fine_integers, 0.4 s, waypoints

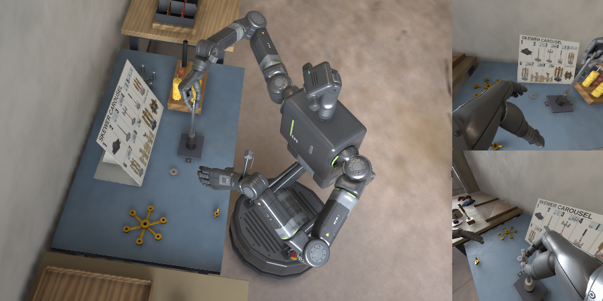R 390 -337 258, 11 65 -75, 98 -17 0, 0, tips 15 36 124, 16 58 126, 7 45 63, -10 43 56, -22 41 51. L 440 -85 188, -35 -60 -72, -87 50 0, 96, tips 15 12 123, 21 -106 124, 4 -106 125, -13 -107 122, -28 -104 102. Base. Camera 1072 618 1626, -40 -43 -81, -82 56 11
39026,-33734,25805,-19769,-16571,-7402,46,1530,3597,12411,1593,5789,12571,673,4499,6268,-980,4304,5625,-2168,4147,5131,44007,-8527,18843,12160,-21030,4928,9600,1503,1197,12309,2111,-10566,12424,397,-10619,12530,-1256,-10690,12154,-2815,-10437,10222,0,0,0

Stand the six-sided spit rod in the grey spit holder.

39052,-33624,24755,-19775,-16572,-7407,0,1930,4797,12011,1794,4503,12114,668,4512,6304,-991,4328,5613,-2102,4063,5196,43998,-8524,18848,12161,-21034,4932,9600,1501,1195,12310,2112,-10563,12425,397,-10616,12531,-1257,-10691,12154,-2815,-10435,10223,-3,24,0
